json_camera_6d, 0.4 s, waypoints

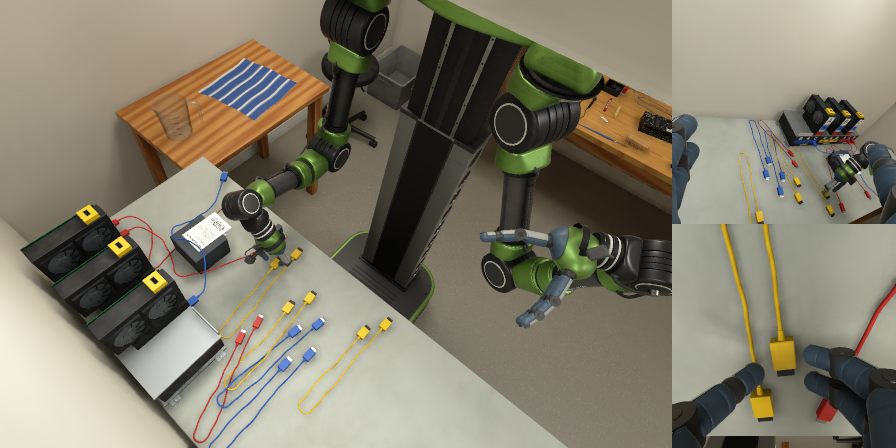R -176 98 1160, -3 49 87, -82 -50 26, 30, tips 0 -24 145, 12 23 146, -12 23 146. L 287 89 675, -93 37 3, -36 -92 17, 126, tips 0 75 145, 12 -74 147, -12 -74 147. Base. Camera 1934, 7 -55 -83
{"right": {"position": [-0.176, 0.098, 1.160], "rotation": [-0.565, 0.713, -0.414, -0.824, -0.505, 0.256], "gripper": 0.030, "thumb": [0.000, -0.024, 0.145], "index": [0.012, 0.023, 0.146], "middle": [-0.012, 0.023, 0.146]}, "left": {"position": [0.287, 0.089, 0.675], "rotation": [-0.086, -0.147, -0.985, -0.362, -0.917, 0.168], "gripper": 0.126, "thumb": [0.000, 0.075, 0.145], "index": [0.012, -0.074, 0.147], "middle": [-0.012, -0.074, 0.147]}, "base": [0.000, 0.000, 0.000]}

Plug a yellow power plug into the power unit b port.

{"right": {"position": [-0.179, 0.115, 1.183], "rotation": [-0.550, 0.722, -0.419, -0.835, -0.489, 0.254], "gripper": 0.030, "thumb": [0.000, -0.023, 0.145], "index": [0.012, 0.023, 0.146], "middle": [-0.012, 0.023, 0.146]}, "left": {"position": [0.287, 0.089, 0.675], "rotation": [-0.086, -0.147, -0.985, -0.362, -0.917, 0.168], "gripper": 0.126, "thumb": [0.000, 0.075, 0.145], "index": [0.012, -0.074, 0.147], "middle": [-0.012, -0.074, 0.147]}, "base": [0.000, 0.000, 0.000]}
